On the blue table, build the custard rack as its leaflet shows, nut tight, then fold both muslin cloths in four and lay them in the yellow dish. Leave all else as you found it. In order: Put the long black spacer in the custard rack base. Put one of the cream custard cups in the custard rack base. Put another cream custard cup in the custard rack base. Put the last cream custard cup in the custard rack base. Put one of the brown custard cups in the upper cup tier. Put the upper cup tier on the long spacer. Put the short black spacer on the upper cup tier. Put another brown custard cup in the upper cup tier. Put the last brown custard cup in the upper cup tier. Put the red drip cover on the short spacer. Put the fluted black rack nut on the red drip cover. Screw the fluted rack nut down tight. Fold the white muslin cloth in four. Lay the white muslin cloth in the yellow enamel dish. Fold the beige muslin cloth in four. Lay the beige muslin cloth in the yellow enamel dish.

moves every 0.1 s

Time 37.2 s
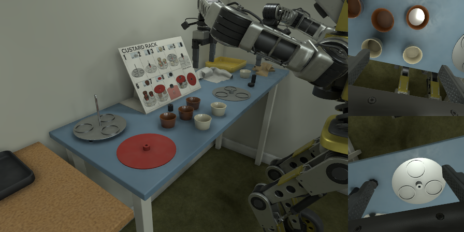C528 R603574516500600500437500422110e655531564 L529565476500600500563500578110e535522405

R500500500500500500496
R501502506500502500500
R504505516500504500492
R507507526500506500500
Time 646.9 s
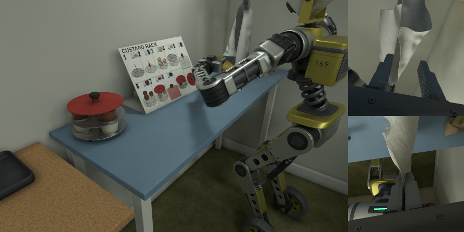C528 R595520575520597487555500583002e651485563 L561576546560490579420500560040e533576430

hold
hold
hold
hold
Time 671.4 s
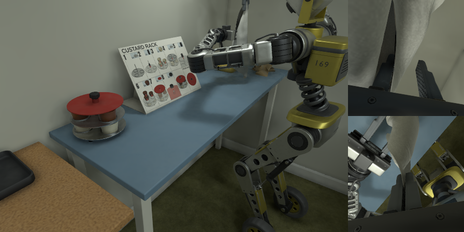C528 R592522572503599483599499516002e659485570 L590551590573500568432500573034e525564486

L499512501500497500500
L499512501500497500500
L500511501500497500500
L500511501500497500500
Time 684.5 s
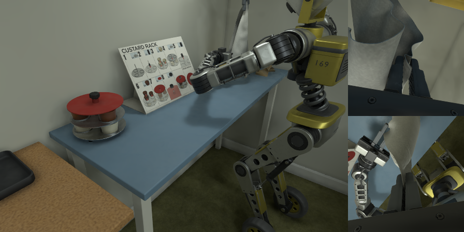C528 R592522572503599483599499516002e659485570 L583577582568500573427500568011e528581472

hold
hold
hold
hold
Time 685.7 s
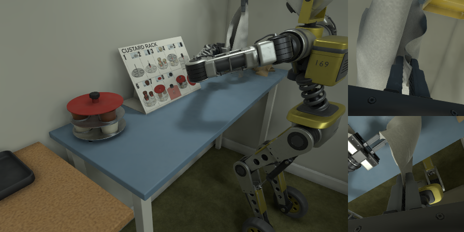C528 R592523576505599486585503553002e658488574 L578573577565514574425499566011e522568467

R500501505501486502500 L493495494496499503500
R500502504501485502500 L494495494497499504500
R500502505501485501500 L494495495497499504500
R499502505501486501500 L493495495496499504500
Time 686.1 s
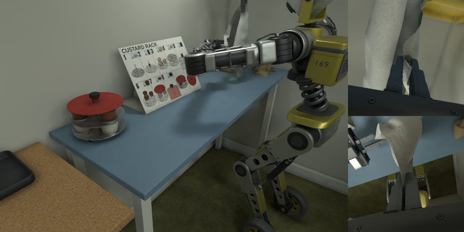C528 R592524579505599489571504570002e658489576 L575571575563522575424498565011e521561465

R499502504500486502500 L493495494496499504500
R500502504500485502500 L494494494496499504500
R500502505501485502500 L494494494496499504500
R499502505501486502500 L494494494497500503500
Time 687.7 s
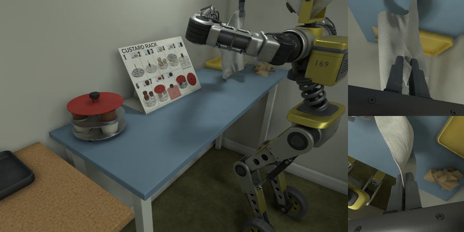C528 R592531589503600497493503600002e659496584 L564559564545569557423499563011e521531463

R500504507501486502500 L493492494491500506500
R500505507501486501500 L493492494491500507500
R500505507501486501500 L494492494491500507500
R501505507501486501500 L494492494491499507500
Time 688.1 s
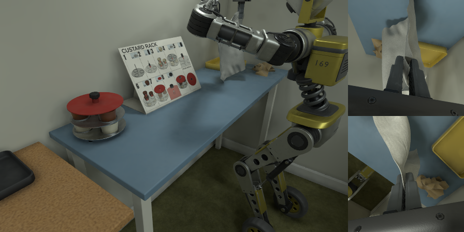C528 R592533592502600499471501596002e660498587 L561555561538580547422500563011e523525466

R501505507500486501500 L494492494491499507500
R500505507500486501500 L493492494491500507500
R500505506501487501500 L494492494491500507500
R500505506501487501500 L495491494491500506500
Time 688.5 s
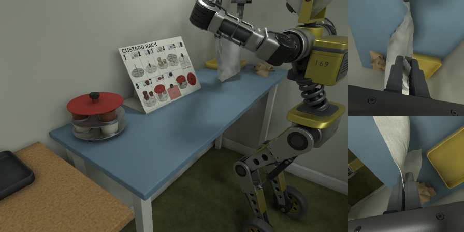C528 R592535595501600500454500589002e661500589 L558552559529588537422500563011e526519470

R501504506500489501500 L495492495492500506500
R501504506500492500500 L496494496493500506500
R500504505500493500500 L497495496493500505500
R500504504500494500500 L497495497494500505500
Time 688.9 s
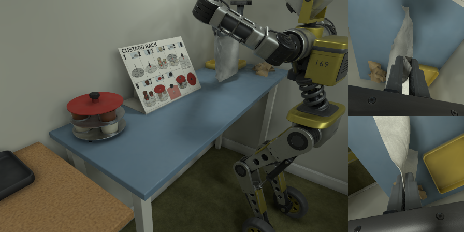C528 R592537598500600500441500581002e661502591 L556549557521595525422500563011e529514474

R501504504500494500500 L497495497494500505500
R501504505500493500500 L497494497493500505500
R500504505500493500500 L498494497493500505500
R500504505500494500500 L498494497494500505500
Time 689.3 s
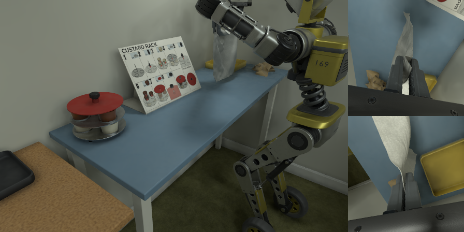C528 R593539600500600500434500575002e661504592 L555547556514598517422501563011e532510478

R501503504500494500500 L497494496494500505500e509489506
R501504504500493500500 L497494496494500505500
R501504505500493500500 L498494497494500505500
R500504505500494500500 L498494497494500505500
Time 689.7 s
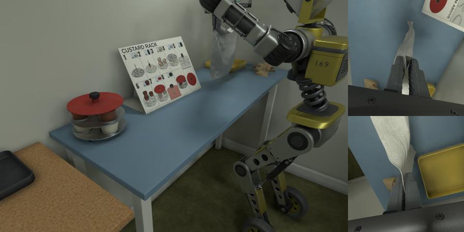C528 R593540602500600500426500568002e662505593 L554544554506600507422500562011e535506481

R500504505500494500500 L497494497493500505500
R501504504500494500500e501500500 L497494497494500505500
R501502503500496500500 L499497498496500503500
hold
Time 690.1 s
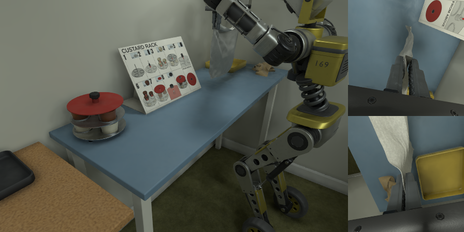C528 R593542603500600500422500562002e662506594 L553542553500600499422501562010e539504485

L500500500
hold
hold
hold
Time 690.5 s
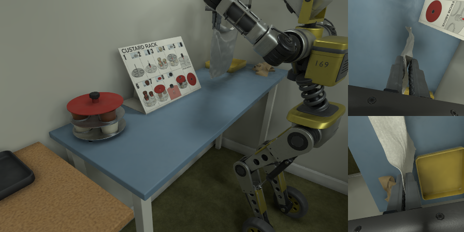C528 R593542603500600500422500563002e662506594 L553542553500600499422501562010e539504485

hold
hold
hold
hold
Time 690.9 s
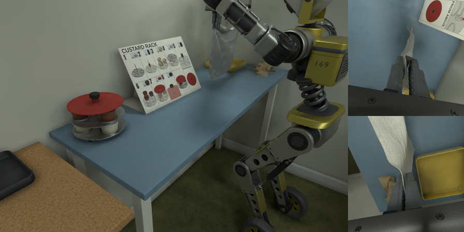C528 R593542603500600500422500563002e662506594 L553542553500600499422501562010e539504485

hold
hold
hold
hold
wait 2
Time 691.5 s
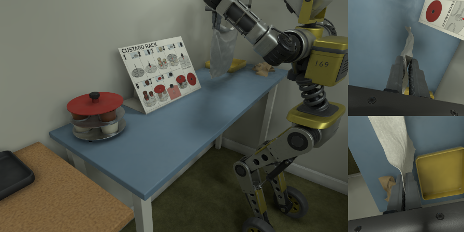C528 R593542603500600500422500563002e662506594 L553542553500600499422501562010e539504485

hold
hold
hold
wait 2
L499500499
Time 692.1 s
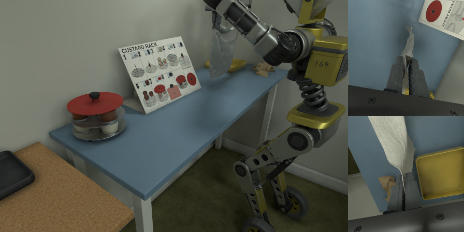C528 R593542603500600500422500563002e662506594 L553542553500600499422501562010e539504485

R501500501
L498500498
R502500502 L498500497
L497500497501501500500
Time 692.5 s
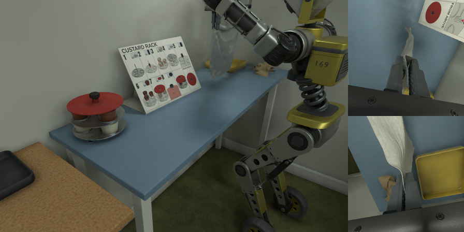C528 R594542604500600500422500563002e663506594 L552542552500600499422500563010e538504484

R501500502 L497500497
R501500501 L498499497
R502501501 L498499498
hold
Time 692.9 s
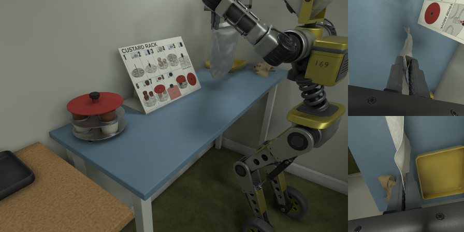C528 R594542604500600500422500563002e663506594 L551542551500600500422500563011e537504482

R501500501 L499500499
hold
R500500501
hold
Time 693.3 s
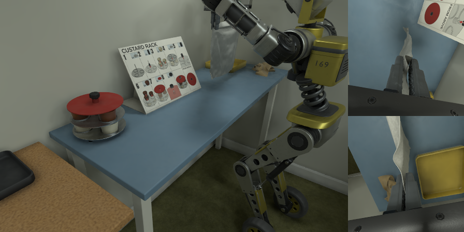C528 R594542605500600500422500563002e663506594 L551542551500600500422500563011e537505482

hold
hold
hold
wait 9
R503503500 L502504499
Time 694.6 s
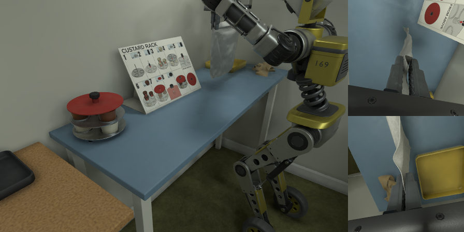C528 R594542605500600500422500563002e663506594 L551542551500600500422500563011e537505482

R505506499 L504507498
R507507499 L506507498
R507507498 L506507498
R506507498 L506508498499500501500
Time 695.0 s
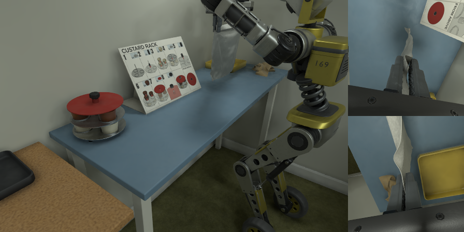C528 R597545604500600500422500563002e666507595 L554545550500600500422500563011e537505482

R506506499 L505508498
R506507498 L506507497
R506507498501500499500 L505507497
R506508497 L506508497
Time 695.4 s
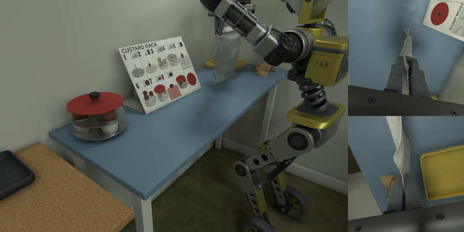C528 R599548603500600501422500563002e669508597 L556548549499600500422500563011e536506481

R506508496500500500500 L506509496
R507509496 L506509495
R507509496 L506509495
R507509496 L506509495
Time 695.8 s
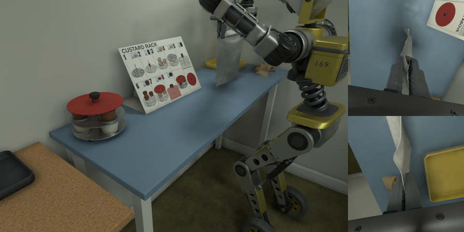C528 R602552601500600500422500563002e673509598 L559552547499600500422500563011e535507480

R507509496 L506509495
R506509495 L506509494e499499496
R506509495 L506508494e500498496
R507509495 L506508495
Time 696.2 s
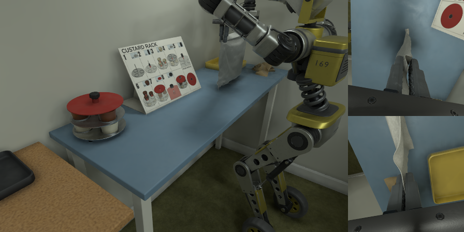C528 R605556598500600500422500563002e676511599 L562556545499600500422500563011e534507479

R507509495 L507509495
R508509495 L507509494
R509509494 L508510493
R509510494 L508510493500499500500
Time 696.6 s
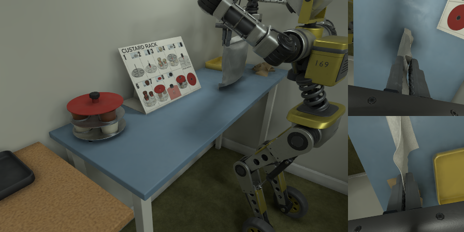C528 R609560596500600500422500563002e680512600 L565561542499600500422500563011e534507478

R508510494 L508510493
R509510493e508500500 L508509493
R510509493 L509509492
R509509493 L509510492
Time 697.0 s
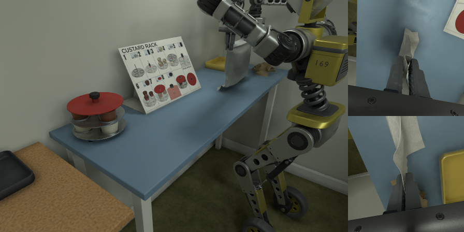C528 R612564593500600500422500563002e684513600 L569565539499600500422500562011e533508477

R509509494 L508510493
R509510494 L508509493
R509509493 L509509493
R509509493 L509509493
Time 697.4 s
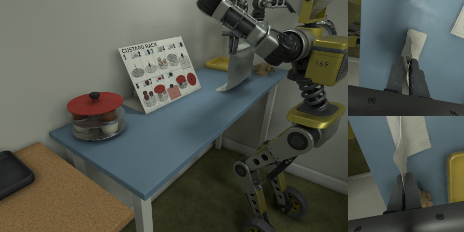C528 R616569589500600500422500563002e687515601 L573569536499600500422500562011e533508477

R509509494 L508509493
R509509494 L508510493
R509509493 L509510492
R509509493 L509509492
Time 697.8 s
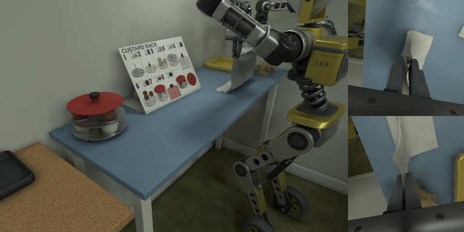C528 R620573586500600500422500563002e690517601 L577573533499600500422500562011e532509477

R509509494 L508508493e502498500
R509509494 L507508493e502498500
R509508494 L508508493e501499501
R508507494 L508508493e501499502
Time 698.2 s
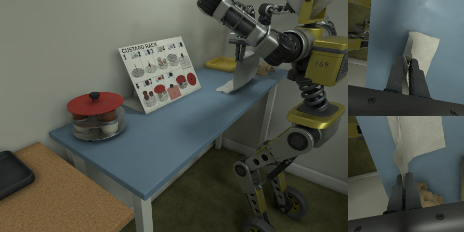C528 R623576584500600500422500563002e693519601 L580576530499600500422500562011e533508477

R508508494 L508508493
R509508494 L508508494
R509508494 L508508494
R508508494e506500499 L508508493
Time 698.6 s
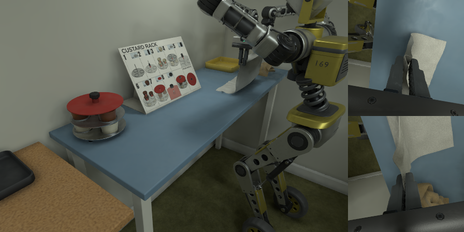C528 R627580581500600500422500563002e696520601 L584581527499600500422500562011e533508479

R508508494 L508508493
R509507494 L508508493
R509508494 L507508493
R508508494 L508508493
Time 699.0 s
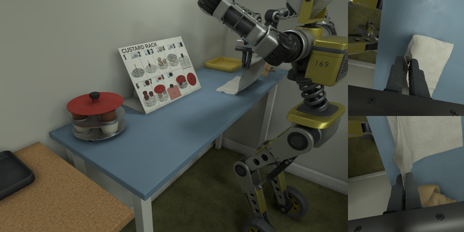C528 R631584578500600500422500563002e699521601 L588584524499600500422500562011e534508480

R508507495 L507507494
R505504497 L504505496
R502502499 L501502498
L500500499
